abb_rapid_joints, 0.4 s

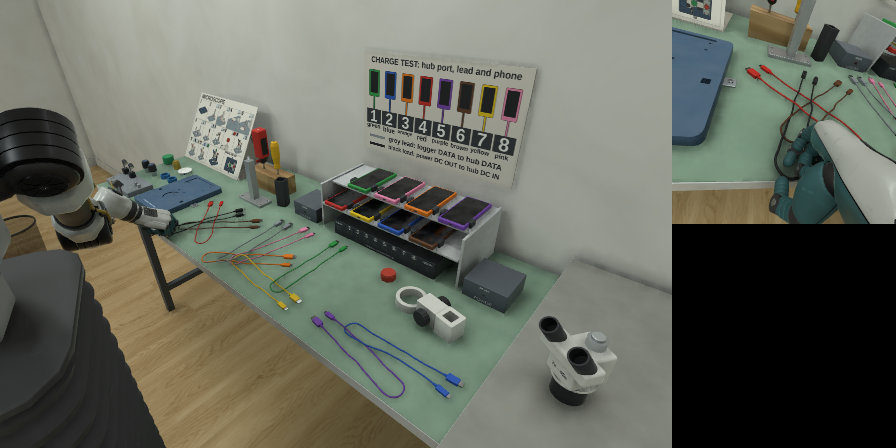R joints 41 -6 32 -48 -67 120, 614 -275 746, 30 -2 -95, -4 -100 0, 5, tips 18 33 106, 18 62 108, 6 43 75, -10 40 66, -21 39 60. Torso joints 359. Base. Camera -634 -342 1442, 78 -34 -52, -42 -91 -4
MoveAbsJ [41.0,-5.6,31.7,-48.2,-66.6,119.9], vmax, fine, tool0;
g_MoveTo 4.8;
Set_thumb [17.8,32.7,106.2];
Set_index [17.9,61.6,107.6];
Set_middle [6.3,43.4,74.6];
Set_ring [-9.8,40.2,65.9];
Set_little [-21.2,39.0,59.6];
Set_torso [358.8];
Set_base [0.0,0.0,0.0];

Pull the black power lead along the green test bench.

MoveAbsJ [41.0,-5.6,31.7,-48.1,-66.5,119.9], vmax, fine, tool0;
g_MoveTo 0.0;
Set_thumb [17.8,37.5,106.2];
Set_index [18.9,56.6,107.6];
Set_middle [6.2,43.4,74.7];
Set_ring [-9.8,40.2,65.8];
Set_little [-21.0,39.1,59.5];
